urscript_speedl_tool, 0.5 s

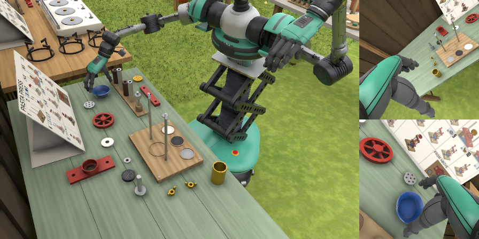R -351 769 1090, 0 100 0, -69 0 -72, 96, tips 15 -12 123, 24 105 124, 6 106 125, -10 40 66, -22 39 60. L 315 407 724, 0 100 0, 88 0 47, 96, tips 15 12 123, 21 -106 124, 4 -106 125, -13 -107 122, -28 -104 102. Base. Camera 1592, 2 67 74, 100 -3 0

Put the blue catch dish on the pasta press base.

speedl(in_tool([0.000, 0.001, 0.064, 0.01, 0.00, 0.02]), a=5) # right
rq_move(14) # right
set_thumb([0.000, 0.014, 0.002]) # right
set_index([0.001, -0.018, 0.003]) # right
set_middle([0.000, -0.011, 0.000]) # right
set_ring([0.000, 0.000, 0.000]) # right
set_little([0.000, 0.000, 0.000]) # right
speedl(in_tool([0.000, 0.000, 0.000, 0.00, 0.00, 0.00]), a=5) # left
rq_move(0) # left
set_thumb([0.000, 0.000, 0.000]) # left
set_index([0.000, 0.000, 0.000]) # left
set_middle([0.000, 0.000, 0.000]) # left
set_ring([0.000, 0.000, 0.000]) # left
set_little([0.000, 0.000, 0.000]) # left
set_base([0.000, 0.000, 0.000])
